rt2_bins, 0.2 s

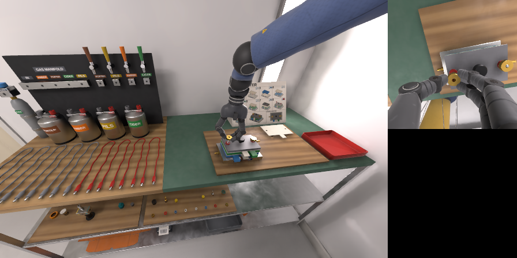R 657 39 139, 0 1 -100, 24 -97 -1, 17, tips 0 -20 175, 15 20 177, -15 19 177. Base. Camera 138 28 540, 76 28 -59, 35 -94 0

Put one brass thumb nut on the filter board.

0 135 117 138 128 128 114 251 128 128 128 128 128 128 128 128 128 128 128 128
